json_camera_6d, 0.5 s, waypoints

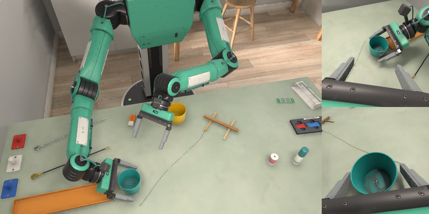R -104 275 938, 84 36 41, -2 77 -64, 110. L -46 118 917, -33 94 9, -89 -34 31, 95. Camera 1722, -3 -64 -77
{"right": {"position": [-0.104, 0.275, 0.938], "rotation": [0.550, -0.530, -0.646, -0.017, 0.766, -0.643], "gripper": 0.110}, "left": {"position": [-0.046, 0.118, 0.917], "rotation": [-0.320, -0.026, -0.947, -0.889, -0.338, 0.310], "gripper": 0.095}}

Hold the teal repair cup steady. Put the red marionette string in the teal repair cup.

{"right": {"position": [-0.139, 0.256, 0.919], "rotation": [0.550, -0.529, -0.646, -0.018, 0.766, -0.643], "gripper": 0.110}, "left": {"position": [-0.012, 0.060, 0.928], "rotation": [-0.343, 0.168, -0.924, -0.913, -0.290, 0.286], "gripper": 0.110}}
